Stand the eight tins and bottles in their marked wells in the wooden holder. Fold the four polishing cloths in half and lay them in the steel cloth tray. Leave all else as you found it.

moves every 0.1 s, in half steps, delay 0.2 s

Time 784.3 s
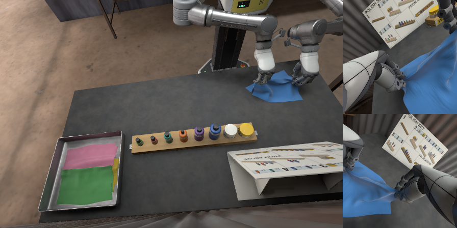C560 R589667384500600498507498400000t517542634i525556635m506559636r489551632e504603437 L634678385500600497493503600000t516466634i524452634m508448636r489449632e710648453

R496502502t502517494 L505474503t502481494e502484497
Rt502517494 L505474503t502481494e500490497
R499500502t502517494 L506476502t502481494
R499500502t502517494 L506478502t502481494
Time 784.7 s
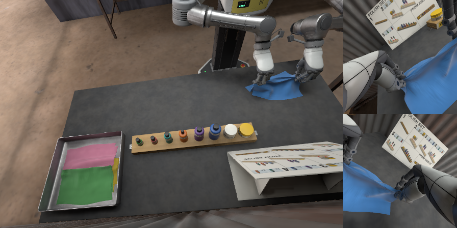C560 R588667384500600498507498400000t517542634i525556635m506559636r489551632e504604437 L635673385500600497493503600000t516466634i524452634m508448636r489449632e711644452

R496500502t502517494 L505482503t502481494
R496500502t502517494 L503486502t502481494
Rt502517494 L502490501t502481494
Rt502517494 Lt502481494
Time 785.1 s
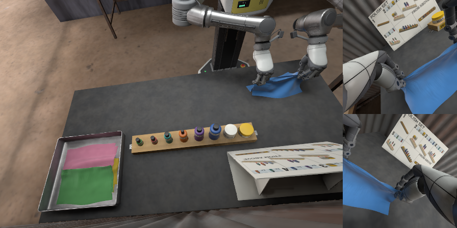C560 R588668384500600498507498400000t517542634i525556635m506559636r489551632e504604438 L636669385500600497493503600000t516466634i524451634m508448636r489449632e711642452

Rt502517494 Lt502481494
Rt502517494 Lt502481494
Rt502517494 Lt502481494
R499496502t502517494 L500496503t502481494
R499492502t502517494 L500492503t502481494
R499482502t502517494 L502482504t502481494
R499474502t502517494 L502474504t502481494
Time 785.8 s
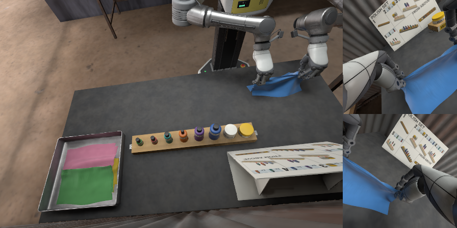C560 R588668384500600498507498400000t517542634i525557635m506559636r489551632e503604438 L636668385500600497493503600000t516466634i524451634m508448636r489449632e711641452

R497466500t502517494 L500466503t502481494
R497460500t502517494 L500460503t502481494
R499458502t502517494 L503456502t502481494
R499456502500502503500t502517494 L503456502t502481494
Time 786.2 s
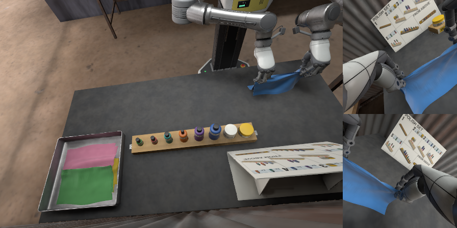C560 R588663384500600498507498400000t517542634i525557635m506559636r489551632e503601438 L636663386500600497493503600000t516466634i524451634m508448636r489449632e711638451

R497456500t502517494 L502456504503500500500t502481494
R499456502t502517494 L502456504t502481494
R497456500t502517494 L500458503t502481494
R497458500t502517494 L502456501t502481494
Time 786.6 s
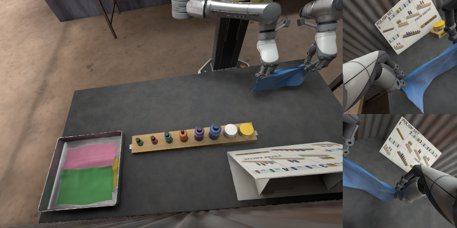C560 R588654383500600498506498400000t517542634i525557635m506559636r489551632e504597439 L636654386500600498493502600000t516466634i524451634m508448636r489449632e711633450

R497458500t502517494 L502456504t502481494e496472495
R497456500t502517494 L502456504t502481494e500472497
R497458500t502517494 L502458504t502481494e496472495
R499464502t502517494e505484503 L503462502t502481494
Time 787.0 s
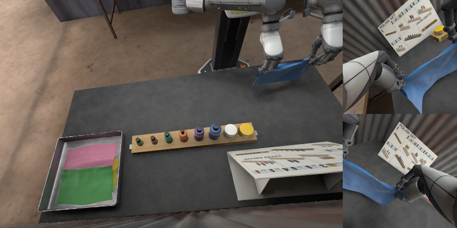C560 R588645383500600498506498400000t517542634i525557635m506559636r489551632e504593440 L636645386500600499493501600000t516466634i524451634m508448636r489449632e710628448

R497472500t502517494 L503470502t502481494
R497478500t502517494 L503478502t502481494
Rt502517494 Lt502481494
R497496500t502517494 L502496501t502481494
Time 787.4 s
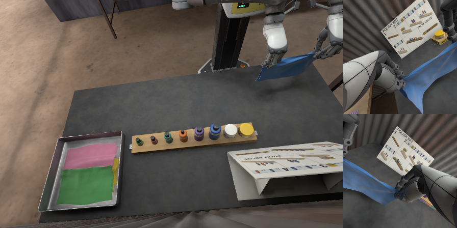C560 R588638383500600498506498400000t517542634i525557635m506559636r489551632e505589441 L636637386500600498493502600000t516466634i524451634m508448636r489449632e709622448

Rt502517494 Lt502481494
Rt502517494 Lt502481494
R498498503t502517494 Lt502481494
Rt502517494 Lt502481494
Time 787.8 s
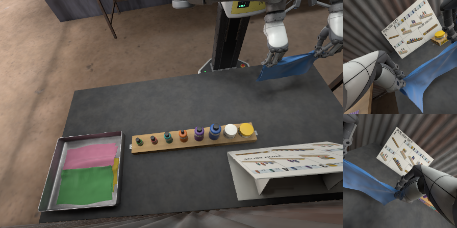C560 R588637383500600498506498400000t517542634i525557635m506559636r489551632e505588441 L636637386500600499493501600000t516466634i524451634m508448636r489449632e709621448

Rt502517494 Lt502481494
Rt502517494 Lt502481494
Rt502517494 Lt502481494
Rt502517494 Lt502481494
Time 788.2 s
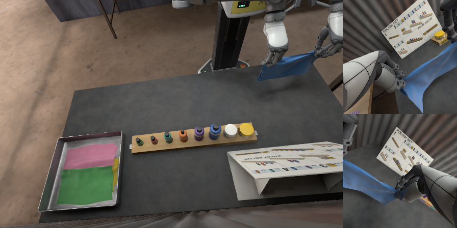C560 R588637383500600498506498400000t517542634i525557635m506559636r489551632e505588441 L636637386500600499493501600000t516466634i524451634m508448636r489449632e709621448

Rt502517494 Lt502481494 B500499500
Rt502517494 Lt502481494 B501495500
Rt502517494 Lt502481494 B502489500
Rt502517494 Lt502481494 B503484500
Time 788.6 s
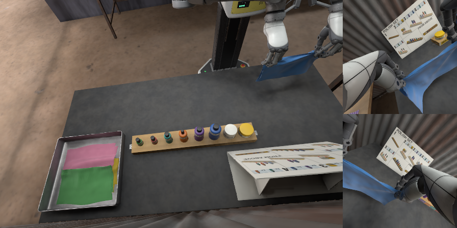C560 R588637383500600498506498400000t517542634i525556635m506559636r489551632e505588441 L636637386500600499493501600000t516466634i524451634m508448636r489449632e709621448

Rt502517494 Lt502481494 B504480500
Rt502517494 Lt502481494 B505475500
Rt502517494 Lt502481494 B506470500
Rt502517494 Lt502481494 B506465500
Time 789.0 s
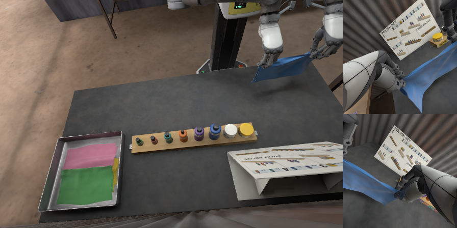C560 R582637381499600498506498400000t517542634i525557635m506559636r489551632e498588439 L630637385500600499493501600000t516466634i524451634m508448636r489449632e703621446

Rt502517494 Lt502481494 B507461500
Rt502517494 Lt502481494 B508457500
Rt502517494 Lt502481494 B509453500
Rt502517494 Lt502481494 B510449500
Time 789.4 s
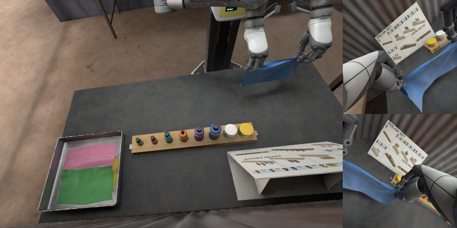C560 R567637378499600498506498400000t517542634i525557635m506559636r489551632e484588436 L615637381500600499493501600000t516466634i524451634m508448636r489449632e688621442

Rt502517494 Lt502481494 B511446500
Rt502517494 Lt502481494 B511443500
Rt502517494 Lt502481494 B511439500
Rt502517494 Lt502481494 B512436500
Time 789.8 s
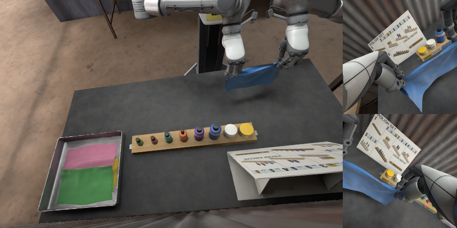C560 R546637372499600498506498400000t517542634i525557635m506559636r489551632e462588430 L594637375500600499493501600000t516466634i524451634m508448636r489449632e667621436

Rt502517494 Lt502481494 B513434500
Rt502517494 Lt502481494 B513432500
Rt502517494 Lt502481494 B513430500
Rt502517494 Lt502481494 B513429500
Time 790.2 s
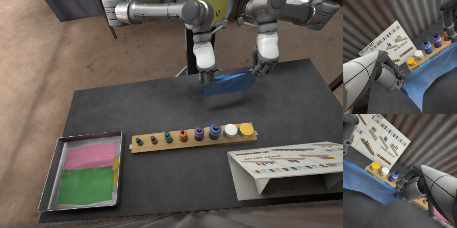C560 R519636365500600498506498400000t517542634i525557635m506559636r489551632e436588423 L567636368500600498493502600000t516466634i524451634m508448636r489449632e640621429

Rt502517494 Lt502481494 B514428500
Rt502517494 Lt502481494 B514427499
Rt502517494 Lt502481494 B514426499
Rt502517494 Lt502481494 B514426500
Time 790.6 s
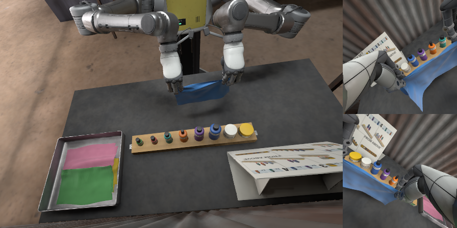C560 R489636357500600498506498400000t517542634i525556635m506559636r489551632e405588415 L536637360500600499493501600000t516466634i524451634m508448636r489449632e610621421

Rt502517494 Lt502481494 B514427500
Rt502517494 Lt502481494 B514427500
Rt502517494 Lt502481494 B513428500
Rt502517494 Lt502481494 B513429500
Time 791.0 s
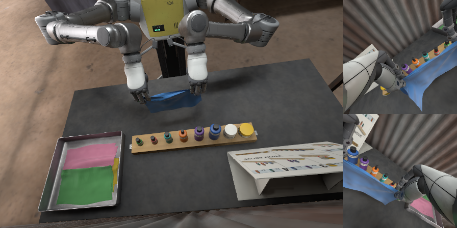C560 R457637348500600498506498400000t517542634i525557635m506559636r489551632e373588406 L505637351500600499493501600000t516466634i524451634m508448636r489449632e578621413

Rt502517494 Lt502481494 B513431500
Rt502517494 Lt502481494 B513433500
Rt502517494 Lt502481494 B513435500
Rt502517494 Lt502481494 B512437500
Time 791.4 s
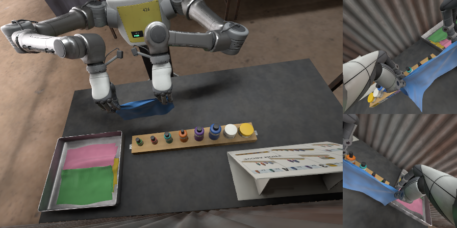C560 R426637340500600498506498400000t517542634i525557635m506559636r489551632e343588398 L474636344500600499493501600000t516466634i524451634m508448636r489449632e547621405

Rt502517494 Lt502481494 B511440500
Rt502517494 Lt502481494 B511444500
Rt502517494 Lt502481494 B510447500
Rt502517494 Lt502481494 B509451500
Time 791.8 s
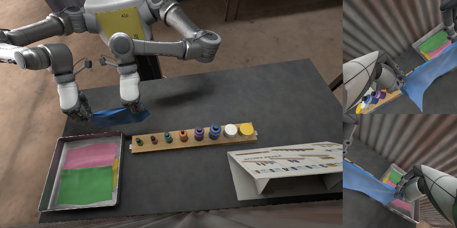C560 R399637333500600498506498400000t517542634i525557635m506559636r489551632e316588391 L447637336500600499493501600000t516466634i524451634m508448636r489449632e520621398

Rt502517494 Lt502481494 B509455500
Rt502517494 Lt502481494 B508458500
Rt502517494 Lt502481494 B507462500
Rt502517494 Lt502481494 B506467500
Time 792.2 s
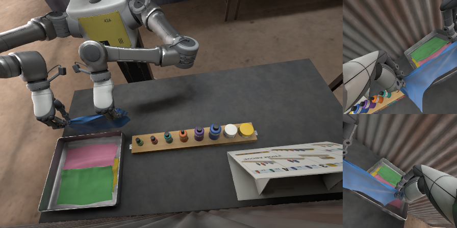C560 R378637327500600498506498400000t517542634i525557635m506559636r489551632e295588386 L426636331500600499493501600000t516466634i524451634m508448636r489449632e499621392

Rt502517494 Lt502481494 B505472500
Rt502517494 Lt502481494 B504477500
Rt502517494 Lt502481494 B504482500
Rt502517494 Lt502481494 B503486500
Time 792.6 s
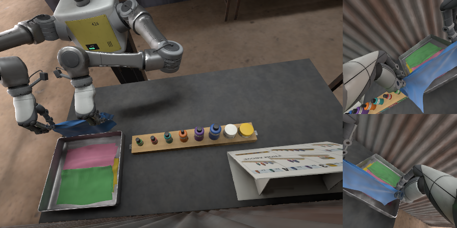C560 R363637323500600498506498400000t517542634i525557635m506559636r489551632e280588382 L411637327500600499493501600000t516466634i524451634m508448636r489449632e485621388

Rt502517494 Lt502481494 B502491500
Rt502517494 Lt502481494
Rt502517494 Lt502481494
Rt502517494 Lt502481494
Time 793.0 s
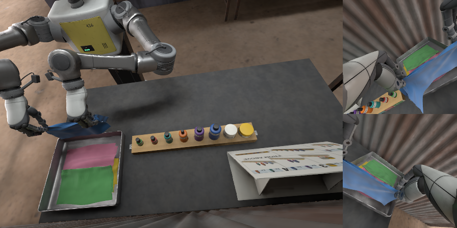C560 R357637322500600498506498400000t517542634i525557635m506559636r489551632e274588380 L405637325500600499493501600000t516466634i524451634m508448636r489449632e478621386

Rt502517494 Lt502481494
Rt502517494 Lt502481494
Rt502517494 Lt502481494
Rt502517494 Lt502481494
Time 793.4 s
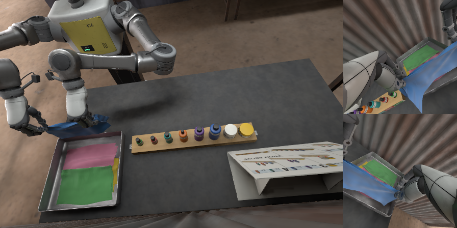C560 R357636322500600498506498400000t517542634i525557635m506559636r489551632e274588380 L405637325500600498493502600000t516466634i524451634m508448636r489449632e478621386

Rt502517494 Lt502481494
Rt502517494 Lt502481494
Rt502517494i498490497 Lt502481494
R500498503t502517494 L500498503t502481494
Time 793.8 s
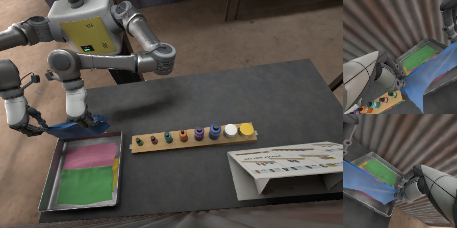C560 R357637322500600498506498400000t517542634i525557635m506559636r489551632e274588380 L405637325500600499493501600000t516466634i524451634m508448636r489449632e478621386

Rt502517493i498490496m500492497 Lt502481494
Rt502518493i498490496 Lt502481494
Rt502518493 Lt502481494
Rt502518493 Lt502481494
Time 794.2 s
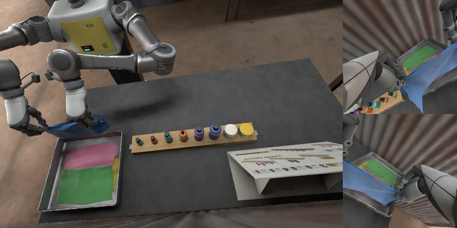C560 R358636322500600498506498400000t517541635i525556635m506559636r489551632e274588380 L405636325500600499493501600000t516466634i524451634m508448636r489449632e478621386

Rt502518493 Lt502481494
Rt502518493 Lt502481494
Rt502518493 Lt502481494
Rt502518493 Lt502481494
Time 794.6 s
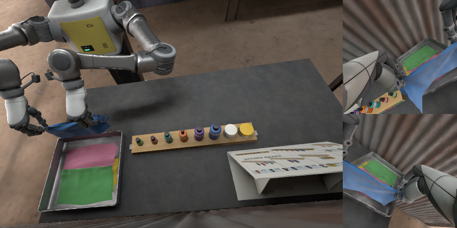C560 R358636322500600498506498400000t517541634i525555635m507558636r489551632e274588380 L405636325500600499493501600000t516466634i524451634m508448636r489449632e478621386

Rt502519493 Lt502481494
R497500500t502519493 L500500500t502481494
R498500496t502519493 L501500496t502481494
R498502486t502519493 L502502487t502481494
R499504477t502519493 L502504477t502481494
R499506470501500498500t502518493 L502506470t502481494
R498506464t502519493 L502506462500500500500t502481494
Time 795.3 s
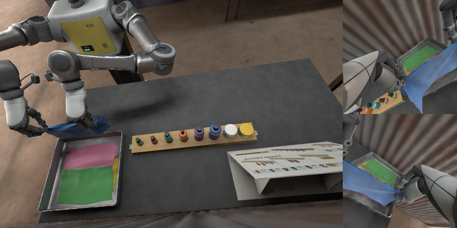C560 R357637320499600498506498400000t517541634i525555635m507558636r489551632e275589380 L405637324500600499493501600000t516466634i524451634m508448636r489449632e478621386

R497506462t502519493 L502506462t502481494
R499508463502498501500t502519493 L502506462500500500500t502481494
R500510466t502519493 L502510465500500500500t502481494
R499516470t502519493 L503516471t502481494
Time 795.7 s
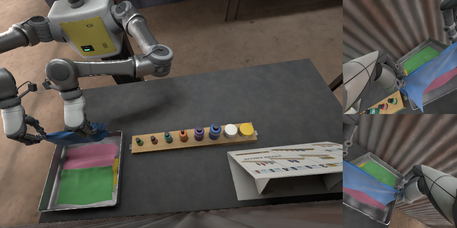C560 R357638313500600499506499400000t517541634i525555635m507558636r489551632e277591378 L405638316500600500493500600000t516466634i524451634m508448636r489449632e475622384

R498522479t502519493 L502522480t502481494
R498526486t502519493 L502526487t502481494
R499530492t502519493 L503530492t502481494
R501534496t502519493 L503532495t502481494
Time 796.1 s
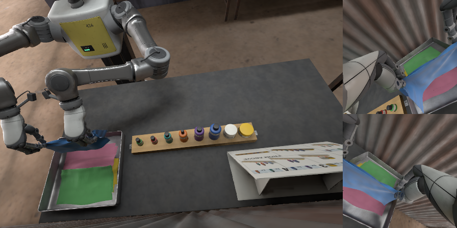C560 R357642306500600500507500400000t517541634i525555635m507558636r489551632e280594376 L405642309500600500493500600000t516466634i524451634m508448636r489449632e472623383

R500534497t502519493 L503534495t502481494
R499532494t502519493 L502532494t502481494
R499530492t502519493 L501530491500500500500t502481494
R499528487t502519493 L502528487t502481494
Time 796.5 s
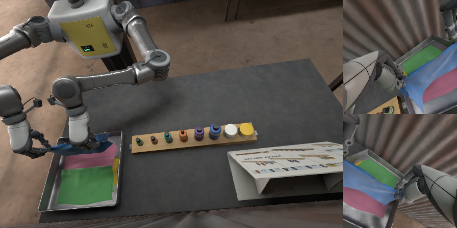C560 R358649304500600500507500400000t517541634i525555635m507558636r489551632e280597374 L405649307500600500493500600000t516466634i524451634m508448636r489449632e472627383

R499524480502500501500t502519493 L503526482502500501500t502481494
R500524476503500500500t502519493 L504524476t502481494
R501524474t502519493 L505524472502500501500t502481494
R501524471502500501500t502519493 L503524471503500500500t502481494e481500492
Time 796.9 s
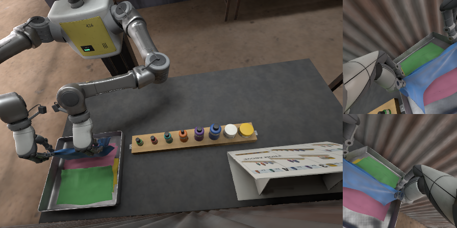C560 R358655301500600501507501400000t517541634i525555635m507558636r489551632e282601373 L405655304500600501493499600000t516466634i524451634m508448636r489449632e471630383

R501524471502500501500t502519493 L502524472t502481494
R501524471503500500500t502519493 L503524471502500501500t502481494
R501526471503500500500t502519493 L505526472503500500500t502481494
R501528471502500501500t502519493 L503526471503500500500t502481494
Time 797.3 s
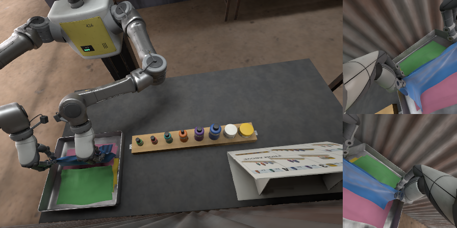C560 R358660294500600503507503400000t517541634i525555635m507558636r489551632e286605371 L406660298500600503493497600000t516466634i524451634m508448636r489449632e468631382

R499528473502500501500t502519493 L504526473503500500500t502481494
R499526473504500501500t502519493 L504526473502500501500t502481494
R501526474t502519493 L504528473503500500500t502481494
R501526474503500500500t502519493 L504528476504500501500t502481494
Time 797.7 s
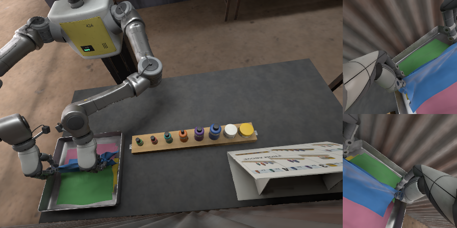C560 R359667288500600506507506400000t517541634i525555635m507558636r489551632e291610369 L406666291500600506493494600000t516466634i524451634m508448636r489449632e463632380

R500526476504502501500t502519493 L503526478504500501500t502481494
R500526478t502519493 L503524478503500500500t502481494
R499524480502500501500t502519493 L503524478503500500500t502481494
R499522480503500502500t502519493 L502522480503500500500t502481494
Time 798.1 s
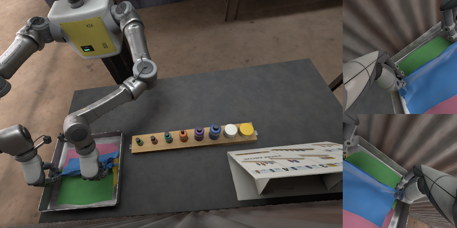C560 R359672282500599510507510401000t517541634i525555635m507558636r489551632e298614367 L407672285499599510493490599000t516466634i524451634m508448636r489449632e457633378

R500520483t502519493 L504520483503500500500t502481494
R500518486502500501500t502519493 L505516486t502481494
R500512490t502519493 L502512490500500500500t502481494
R499508494500500500500t502519493 L502508494t502481494
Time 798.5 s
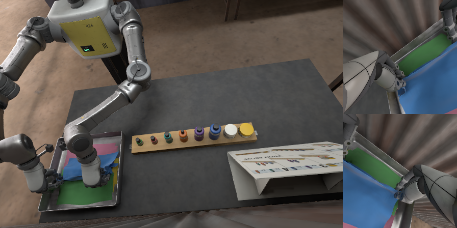C560 R359677277499599513506513401000t517541634i525555635m507558636r489551632e305618366 L407678281499599513494487599000t516466634i524451634m508448636r489449632e451634377

R498504499500500500500t502519493 L501504498500500500500t502481494
Rt502519493 Lt502481494
Rt502519493 Lt502481494
Rt502519493 Lt502481494
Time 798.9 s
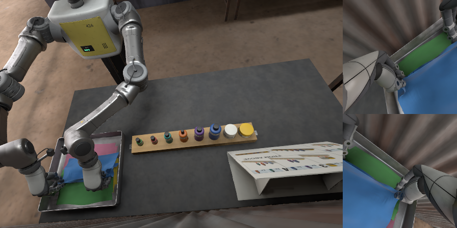C560 R360680275499599514507514401000t517541634i525555635m507558636r489551632e309620366 L407680278499599514494486599000t516466634i524451634m508448636r489449632e448634376

Rt502519493 Lt502481494
R498498503t502519493 Lt502481494
Rt502519493 Lt502481494
Rt502519493 Lt502481494
Rt502519493 Lt502481494
Rt502519493 Lt502481494
Rt502519493 Lt502481494
Rt502519493 Lt502481494
Rt502517494i498492497r500501500 Lt502482495i498506497m498505497r500499500
Rt501511497i499497498m500497498r500505500 Lt501487497i499500500m499499499r500495500
Rt500503499i500503500m500501499r500508500 L502498501t501492499i500492501m499494499r500492500
R499498502497500500500t499496500i500509500m500506499r500512500 L503498500497500500500t500498500i501486501m500489500r500489500
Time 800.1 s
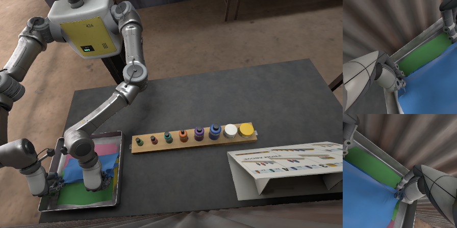C560 R360680275499599514507514401000t517541634i525555635m507558636r489552632e309620366 L407680278499599514493486599000t516465634i524451634m507448636r489449632e448634376

R497498500496500499500t500499500i500505500m500502499r500506500 Lt501496500i500491500m500494500r500494500
R500498500t499495500i500506500m500505500r500506500 L502500501497500500500t500501500i500491500m500493500r500494500
R500498500497500500500t500498500i500502500m500502500r500502500 L500500500496500499500t500501500i500497500m500497500
R502498501496500499500t499495500i500505500m500505500r500505500 L501500498496500499500t499506500i500495500m500495500r500494500
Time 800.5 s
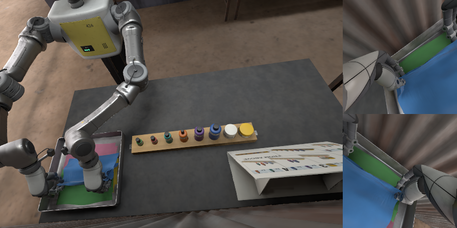C560 R359680275499599512506512401007t517539634i525562635m507562635r489562632e308620366 L408680278499599513493487599007t517461634i525439635m506439635r489439631e448634376

R501498498t500498500i500502500m500502500r500502500 L501498498496500499500t499503500i500499500m500498500r500498500
R500498497496500499500t499495500i500505500m500505500r500505500 L500498497496500499500t499505500i500496500m500496500r500495500
R501498496496500499500t500498500i500502500m500502500r500502500 L501498496494500501500t500502500i500498500m500498500r500498500
R501498496496500499500t499495500i500505500m500505500r500505500 L501498496t499505500i500495500m500495500r500495500
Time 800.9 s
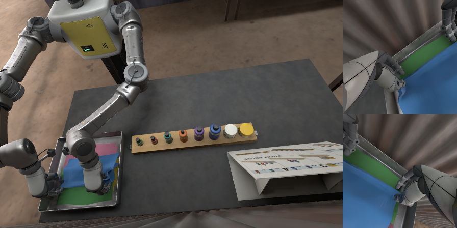C560 R359680273499599510506510401015t516535634i525566635m507566635r489567632e308620366 L408680276500600509493491599015t516465634i525434635m506434635r489433631e448635377

R501498496496500499500t500498500i500502500m500502500r500502500 L502498494496500499500t500502500i500498500m500498500r500498500
R500498493494500501500t499495500i500505500m500505500r500505500 L500498493494500498500t499505500i500495500m500495500r500495500
R500496490493500500500t500498500i500502500m500502500r500502500 L501498491493500500500t500502500i500498500m500498500r500498500
R501494488493500500500t499495500i500505500m500505500r500505500 L502496487494500501500t499505500i500495500m500495500r500495500
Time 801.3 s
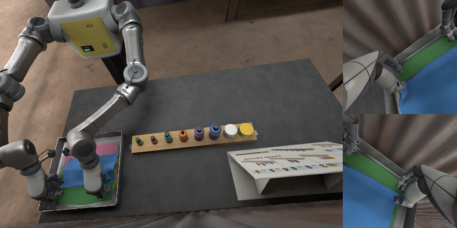C560 R359680272500600507507507400023t515531634i525571635m507571635r489571632e309620366 L408680275499600507493493600023t515469634i525430635m506430635r489429631e448635377

R502494487493500500500t500498500i500502500m500502500r500502500 L500494486494500501500t500502500i500498500m500498500r500498500
R502492487494500498500t499496500i500504500m500504500r500504500 L500492486493500500500t499504500i500496500m500496500r500496500
R501486488494500498500i500501500m500501500r500502500 L501488488493500500500t500502500i500498500m500498500r500498500
R500478493493500500500t499496500i500503500m500503500r500503500 L502478494494500498500t499504500i500497500m500497500r500497500
